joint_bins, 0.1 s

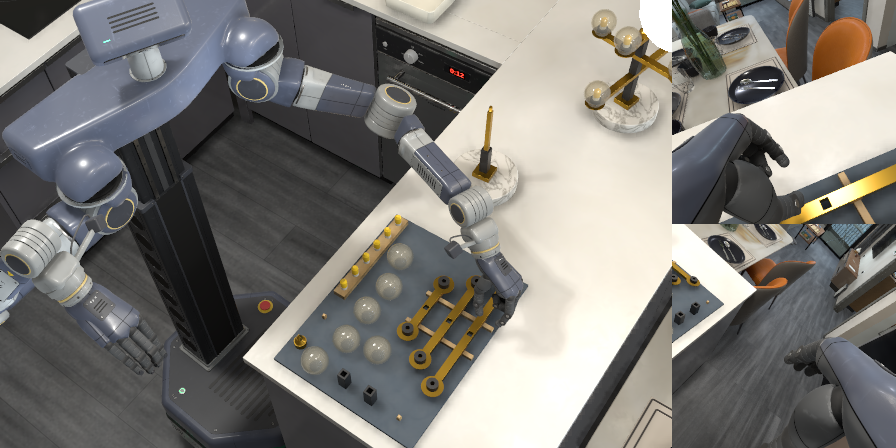R joints 91 86 -36 111 99 -105 12, 342 -370 392, 1 0 -100, 99 15 1, 96, tips 15 -12 123, 21 106 124, 4 106 125, -13 107 122, -28 104 102. L joints 34 66 -75 53 68 -45 25, 697 187 84, 2 -38 -93, -100 -5 0, 16, tips 15 -25 124, 15 -69 125, 7 -43 74, -10 -40 66, -22 -39 60. Torso joints 703. Base. Camera 1111 -613 1614, -43 41 -80, 76 64 -8

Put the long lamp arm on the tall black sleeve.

128 128 128 128 128 128 128 255 128 128 128 128 128 128 128 128 128 128 128 128 128 128 128 129 125 122 132 124 133 135 45 128 128 128 128 128 128 128 128 128 128 128 128 128 128 128 128 128 128 128
